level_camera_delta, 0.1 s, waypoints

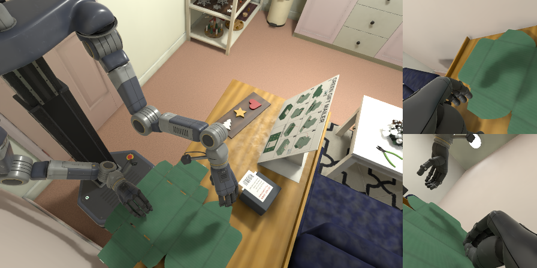R -169 896 233, 64 51 -57, 38 -86 -34, 0, tips 15 47 120, 20 54 124, 4 52 123, -12 58 122, -28 60 109. L 87 799 266, 0 100 2, -36 -1 93, 62, tips 15 -8 124, 21 -85 125, 4 -86 126, -12 -86 122, -28 -88 109. Base. Camera 933, 3 84 54, 100 -3 0

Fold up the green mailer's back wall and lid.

R508525496500500500506t501489504i501504501m500505503r500500500l500500500 L516497485495479498501t500500500i500500500m500501500r500500500 B500500500
